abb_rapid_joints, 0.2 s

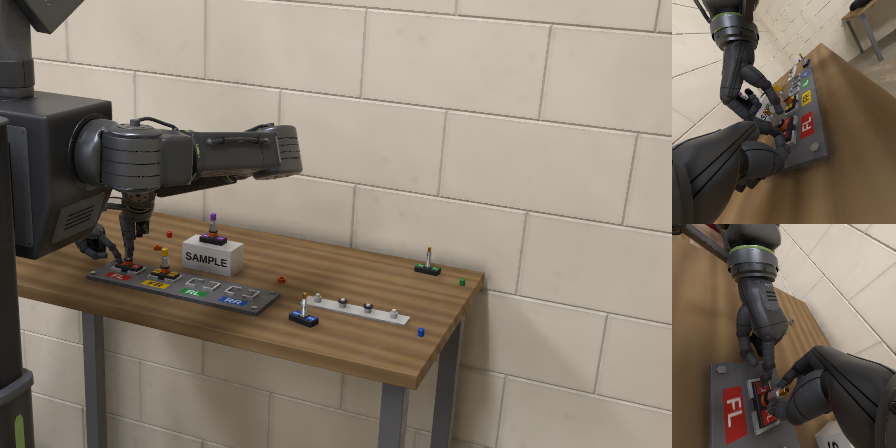R joints 85 26 -111 122 36 -57 74, 402 32 917, 0 0 -100, 74 67 0, 9, tips 13 24 105, 13 54 106, 5 38 58, -8 35 52, -18 34 47. L joints 73 62 -111 124 46 -16 18, 389 106 876, 9 -20 -97, -42 88 -22, 0, tips 28 -66 79, 24 -93 101, 4 -34 54, -8 -32 50, -18 -32 46. Torso joints 761. Base. Camera -1047 -973 1567, 89 33 -31, 37 -93 5
T_ROB_R: MoveAbsJ [85.3,26.0,-111.0,122.4,36.5,-57.1,73.7], vmax, fine, tool0;
T_ROB_R: g_MoveTo 9.0;
T_ROB_R: Set_thumb [12.6,24.1,105.0];
T_ROB_R: Set_index [13.2,53.6,105.6];
T_ROB_R: Set_middle [5.4,38.0,58.0];
T_ROB_R: Set_ring [-7.9,34.9,52.1];
T_ROB_R: Set_little [-18.0,33.7,46.8];
T_ROB_L: MoveAbsJ [72.7,61.6,-111.3,123.6,46.1,-16.2,17.6], vmax, fine, tool0;
T_ROB_L: g_MoveTo 0.0;
T_ROB_L: Set_thumb [27.8,-65.7,79.4];
T_ROB_L: Set_index [24.4,-92.6,101.2];
T_ROB_L: Set_middle [4.4,-33.8,53.8];
T_ROB_L: Set_ring [-8.1,-31.5,49.7];
T_ROB_L: Set_little [-18.5,-31.7,45.9];
Set_torso [761.3];
Set_base [0.0,0.0,0.0];

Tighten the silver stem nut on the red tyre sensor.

T_ROB_R: MoveAbsJ [85.3,26.0,-111.0,122.4,36.5,-57.1,73.6], vmax, fine, tool0;
T_ROB_R: g_MoveTo 4.8;
T_ROB_R: Set_thumb [1.6,28.1,105.0];
T_ROB_R: Set_index [24.2,49.6,105.6];
T_ROB_R: Set_middle [5.4,37.9,57.3];
T_ROB_R: Set_ring [-8.0,34.9,52.3];
T_ROB_R: Set_little [-17.5,33.7,45.9];
T_ROB_L: MoveAbsJ [72.8,61.3,-111.5,123.4,46.2,-16.8,17.6], vmax, fine, tool0;
T_ROB_L: Set_thumb [27.9,-66.4,79.5];
T_ROB_L: Set_index [23.4,-86.5,103.2];
T_ROB_L: Set_middle [4.4,-33.8,53.7];
T_ROB_L: Set_ring [-8.4,-31.3,50.1];
T_ROB_L: Set_little [-18.4,-31.8,45.8];
Set_base [0.1,-0.1,0.0];
